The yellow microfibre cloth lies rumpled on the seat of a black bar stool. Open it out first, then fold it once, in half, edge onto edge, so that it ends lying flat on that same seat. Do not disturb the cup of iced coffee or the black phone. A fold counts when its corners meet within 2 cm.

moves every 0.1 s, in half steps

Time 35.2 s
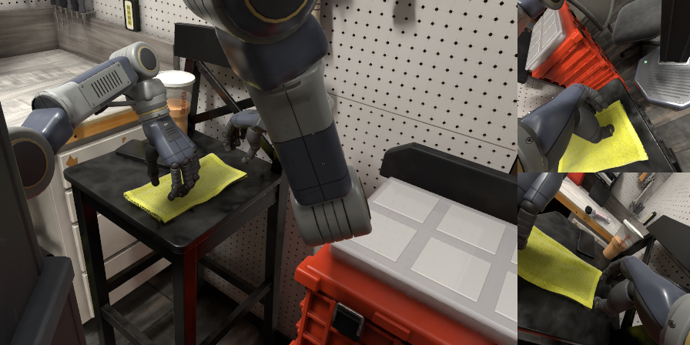C531 R495610454481597516426475562034t515522624i521571625m504571625r487572622l472574609e527574355 L460611417486599510419483556034t515478624i521429626m504428625r487428622l472426609e422569360

R505468475497510496500t500496500i500504500m500504500r500504500l500504500 L469470492497490492500t500504500i500496500m500496500r500496500l500495500
R509448460493516495500t500496500i500504500m500504500 L448454489494484489500i500496500r500496500
R509436452493522493500t500496500i500504500m500504500r500503500l500503500e485510466 L436444487492480487500t500503500i500497500m500497500r500497500
R510444458493520495500t500496500i500503500m500503500r500503500l500503500 L442450488492482487500t500504500i500497500m500497500r500496500l500497500
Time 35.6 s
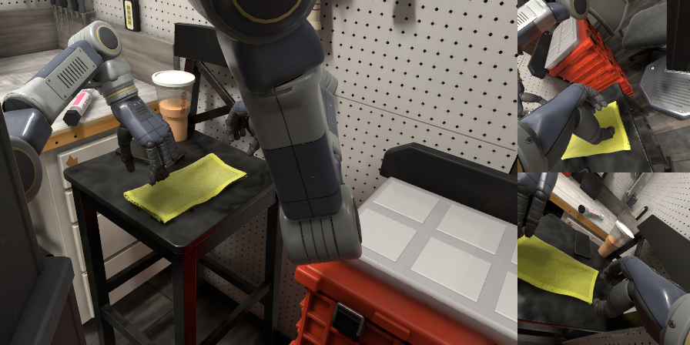C531 R497598445487598515434480573043t515518624i521576625m504576625r487576622l472578609e523577348 L449601414494600505411493545042t515482624i521424626m504424625r487424622l472422609e419571357

R507458467495514497500 L454460492495486491500
R508464473495512497500 L461466495495488493500i500498500e455512510
R506464473495512495500t500497500i500503500m500503500r500503500l500503500 L463468493495488493500t500503500i500497500m500497500r500497500l500497500e423518515
R504464473495512495500 L462472491495490493500e421514511
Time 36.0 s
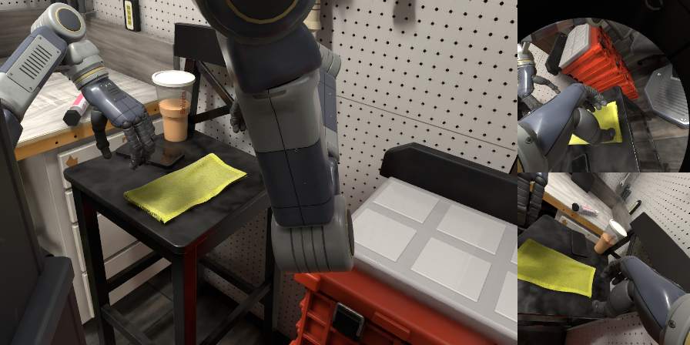C531 R499591439491599513441484579049t515515624i521579625m504579626r487579622l472582609e521578345 L441594413500600501407500537049t514485624i521421626m504421625r487420622l472418610e409574359

R503468475495510497500 L468474490495492493500e437508509
R502480486498506498500 L481484493497494494500e464504505
hold
R502500498
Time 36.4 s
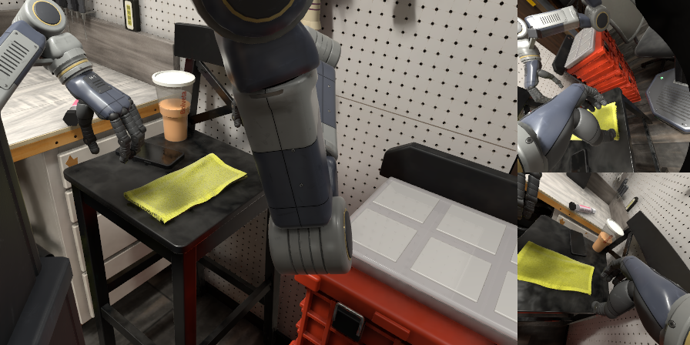C531 R500587437492599512445486582052t515513624i521580625m504580626r487581622l472583609e520578344 L438591412504600499406504534051t514486624i521420626m504420625r487419622l472417610e400575359

R500500498
L500498498
hold
hold
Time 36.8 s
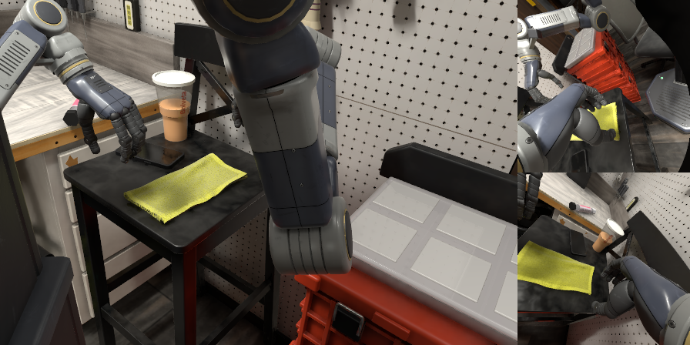C531 R500587437492599512444486582052t515513624i521580625m504580626r487581622l472583609e520578344 L438591412504600499406504534051t514486624i521420626m504420625r487419622l472417610e401575360

hold
hold
hold
hold
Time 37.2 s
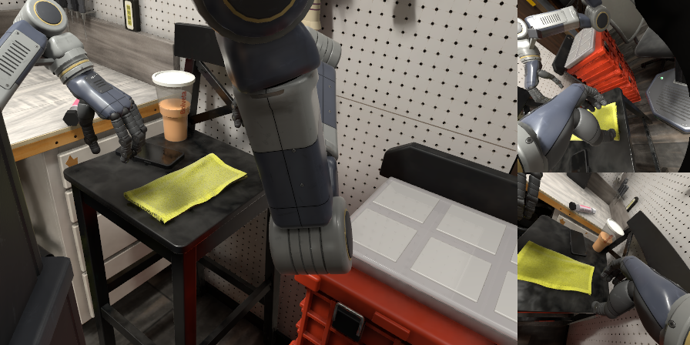C531 R500587437492599512444486582052t515513624i521580625m504580626r487581622l472583609e520578344 L438591412504600499406504534051t514486624i521420626m504420625r487419622l472417610e401575360

done
